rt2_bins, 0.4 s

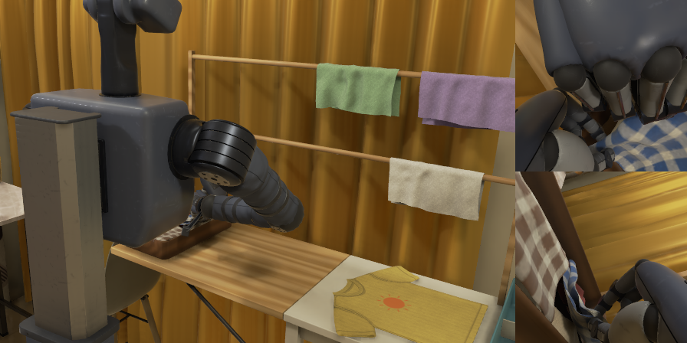R 586 180 70, 67 24 -70, 10 90 42, 0, tips 15 40 123, 16 55 124, 7 45 63, -11 43 56, -22 41 51. L 663 172 69, 38 35 -85, 10 90 42, 0, tips 15 -39 123, 16 -56 124, 7 -44 65, -10 -42 58, -21 -41 52. Base. Camera -715 -689 680, 86 43 -28, 46 -89 4

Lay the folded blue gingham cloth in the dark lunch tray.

0 128 127 125 128 128 128 255 128 128 128 128 128 128 128 128 128 128 128 128 128 128 128 128 128 125 128 128 128 255 128 128 128 128 128 128 128 128 128 128 128 128 128 128 128 128 128 128
